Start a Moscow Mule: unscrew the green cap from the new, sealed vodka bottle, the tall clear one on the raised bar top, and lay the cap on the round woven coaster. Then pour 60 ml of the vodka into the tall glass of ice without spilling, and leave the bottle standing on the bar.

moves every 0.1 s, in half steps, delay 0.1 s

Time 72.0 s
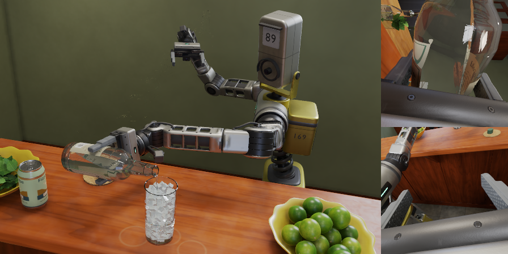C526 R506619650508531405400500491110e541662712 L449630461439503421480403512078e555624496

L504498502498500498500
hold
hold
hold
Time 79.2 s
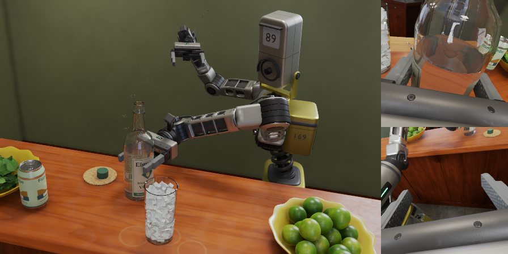C526 R506619650508531405400500491110e541662712 L470638481443509419418499558078e565606504

hold
hold
hold
hold
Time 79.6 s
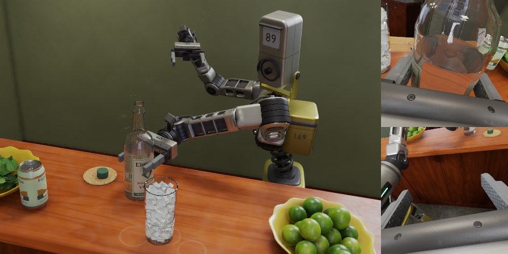C526 R506619650508531405400500491110e541662712 L470638481443509419418499558078e565606504

hold
hold
hold
hold
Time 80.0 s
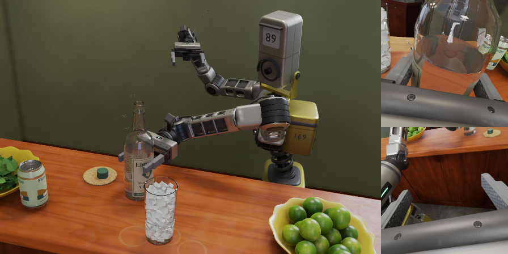C526 R506619650508531405400500491110e541662712 L470638481443509419418499558078e565606504

hold
hold
hold
hold
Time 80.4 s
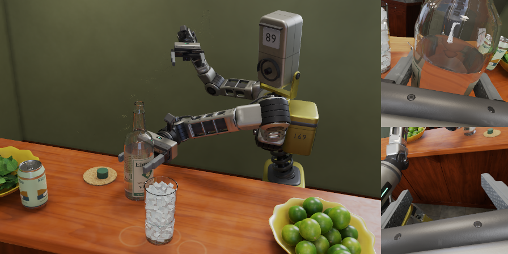C526 R506619650508531405400500491110e541662712 L470638481443509419418499558078e565606504

hold
hold
hold
hold
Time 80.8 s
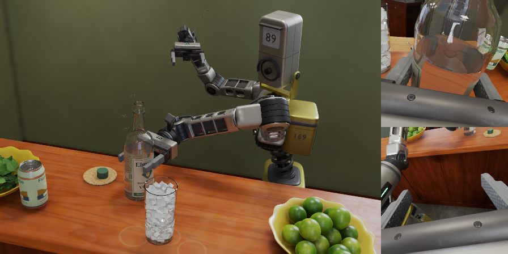C526 R506619650508531405400500491110e541662712 L470638481443509419418499558078e565606504

hold
hold
hold
hold
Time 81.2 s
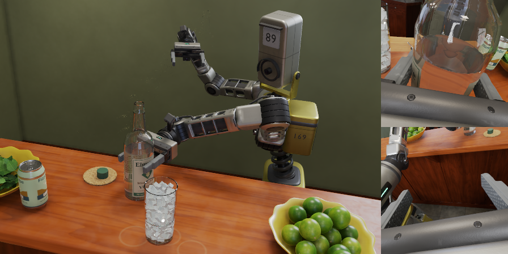C526 R506619650508531405400500491110e541662712 L470638481443509419418499558078e565606504

hold
hold
hold
hold
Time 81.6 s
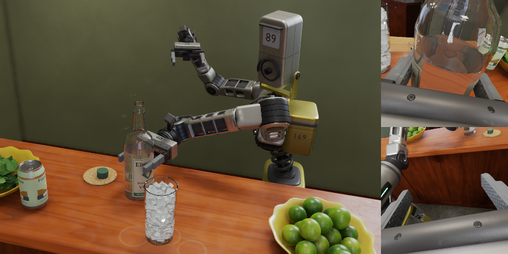C526 R506619650508531405400500491110e541662712 L470638481443509419418499558078e565606504

hold
hold
hold
hold
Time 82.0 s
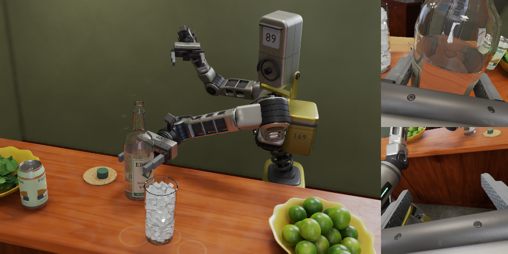C526 R506619650508531405400500491110e541662712 L470638481443509419418499558078e565606504

hold
hold
hold
hold
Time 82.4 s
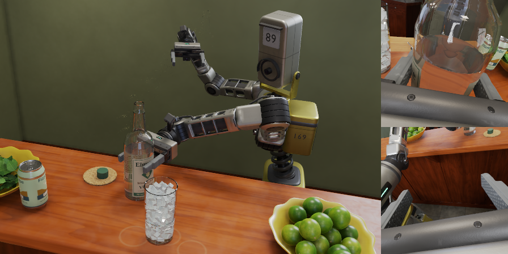C526 R506619650508531405400500491110e541662712 L470638481443509419418499558078e565606504

hold
hold
hold
hold
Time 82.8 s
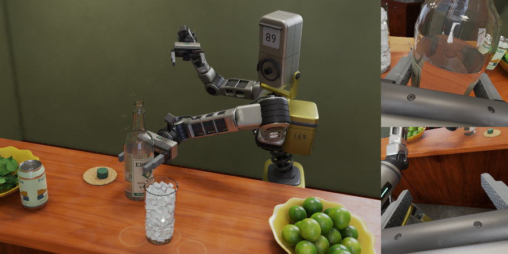C526 R506619650508531405400500491110e541662712 L470638481443509419418499558078e565606504

hold
hold
hold
hold
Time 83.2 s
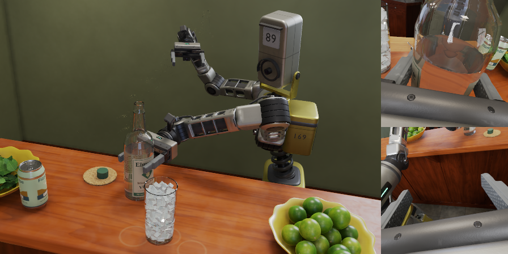C526 R506619650508531405400500491110e541662712 L470638481443509419418499558078e565606504

hold
hold
hold
hold
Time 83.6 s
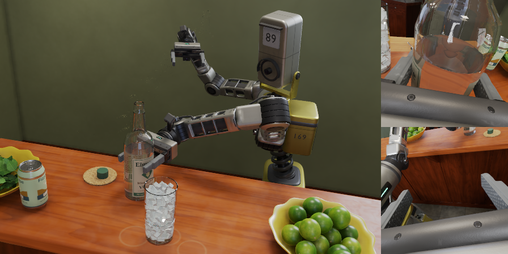C526 R506619650508531405400500491110e541662712 L470638481443509419418499558078e565606504

hold
hold
hold
hold
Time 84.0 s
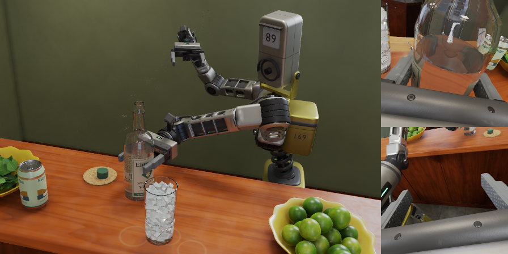C526 R506619650508531405400500491110e541662712 L470638481443509419418499558078e565606504

hold
hold
hold
hold
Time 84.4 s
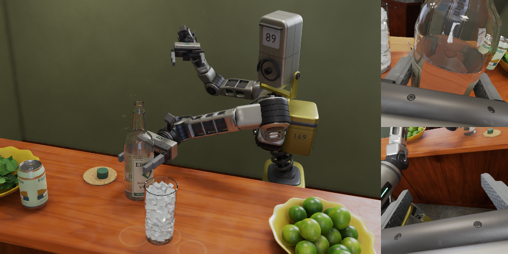C526 R506619650508531405400500491110e541662712 L470638481443509419418499558078e565606504

hold
hold
hold
hold
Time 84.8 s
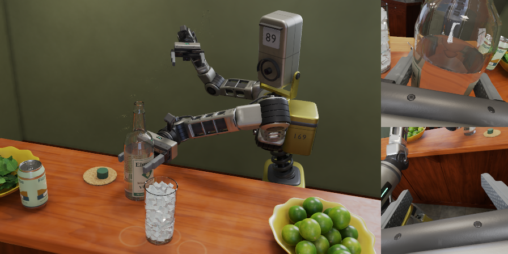C526 R506619650508531405400500491110e541662712 L470638481443509419418499558078e565606504

hold
hold
hold
hold
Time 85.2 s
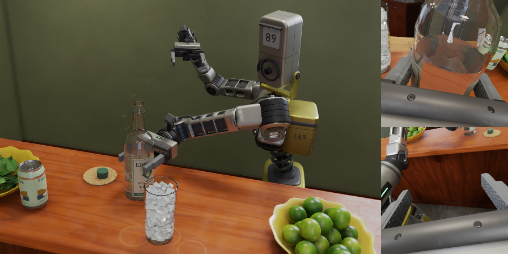C526 R506619650508531405400500491110e541662712 L470638481443509419418499558078e565606504

hold
hold
hold
hold
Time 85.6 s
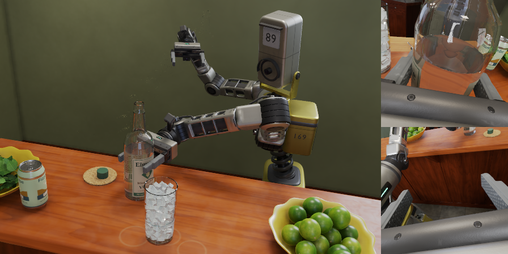C526 R506619650508531405400500491110e541662712 L470638481443509419418499558078e565606504

hold
hold
hold
hold
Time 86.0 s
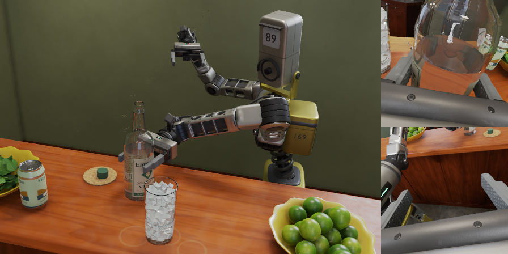C526 R506619650508531405400500491110e541662712 L470638481443509419418499558078e565606504

hold
hold
hold
hold
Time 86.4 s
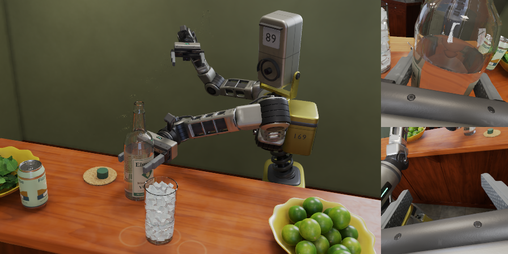C526 R506619650508531405400500491110e541662712 L470638481443509419418499558078e565606504

hold
hold
hold
hold
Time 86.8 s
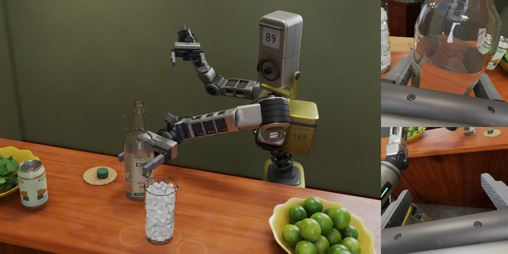C526 R506619650508531405400500491110e541662712 L470638481443509419418499558078e565606504

hold
hold
hold
hold
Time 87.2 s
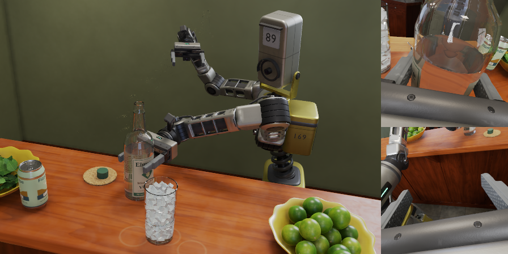C526 R506619650508531405400500491110e541662712 L470638481443509419418499558078e565606504

hold
hold
hold
hold
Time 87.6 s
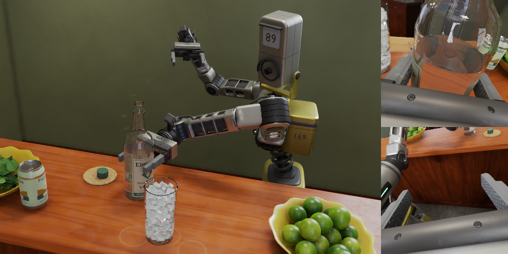C526 R506619650508531405400500491110e541662712 L470638481443509419418499558078e565606504

hold
hold
hold
hold
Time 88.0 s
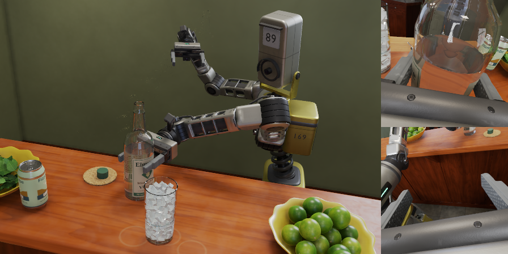C526 R506619650508531405400500491110e541662712 L470638481443510419418499558078e565606504

hold
hold
hold
hold
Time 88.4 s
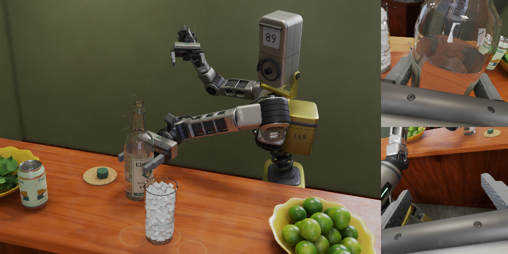C526 R506619650508531405400500491110e541662712 L470638481443510419418499558078e565606504

hold
hold
hold
hold
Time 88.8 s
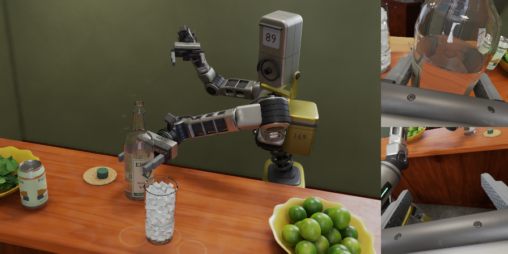C526 R506619650508531405400500491110e541662712 L470638481443510419418499558078e565606504

hold
hold
hold
hold
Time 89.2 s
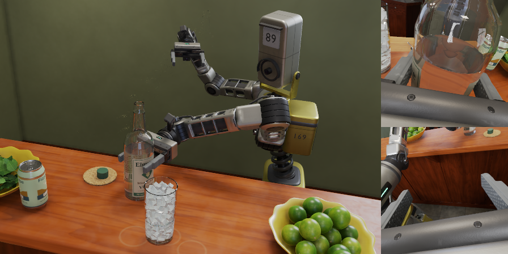C526 R506619650508531405400500491110e541662712 L470638481443510419418499558078e565606504

hold
hold
hold
hold
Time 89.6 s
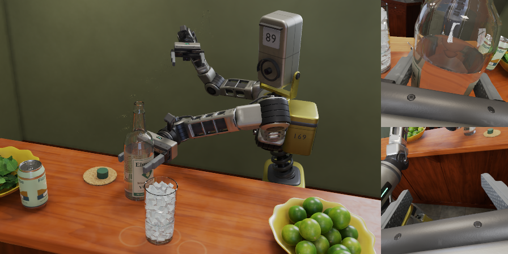C526 R506619650508531405400500491110e541662712 L470638481443510419418499558078e565606504

hold
hold
hold
hold
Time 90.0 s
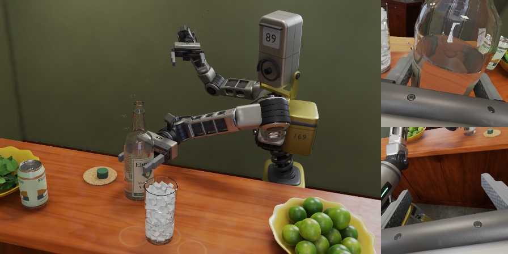C526 R506619650508531405400500491110e541662712 L470638481443510419418499558078e565606504

hold
hold
hold
hold
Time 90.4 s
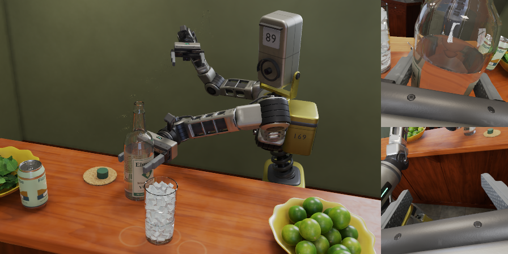C526 R506619650508531405400500491110e541662712 L470638481443510419418499558078e565606504

hold
hold
hold
hold
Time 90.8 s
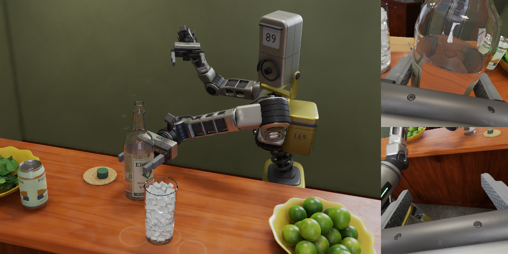C526 R506619650508531405400500491110e541662712 L470638481443510419418499558078e565606504

hold
hold
hold
hold
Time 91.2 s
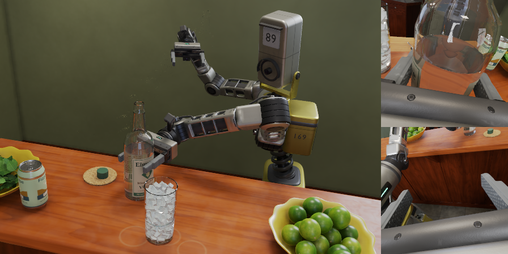C526 R506619650508531405400500491110e541662712 L470638481443510419418499558078e565606504

hold
hold
hold
hold
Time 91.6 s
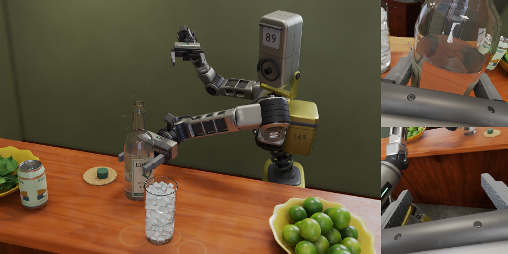C526 R506619650508531405400500491110e541662712 L470638481443510419418499558078e565606504

hold
hold
L502492502
L502484502
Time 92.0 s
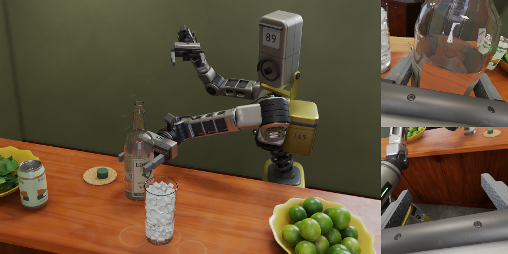C526 R506619650508531405400500491110e541662712 L470638481443510419418499558078e565606504

L500472502500500502500
L496460500502500506500
L492460496506500512500
L488466490508500518500
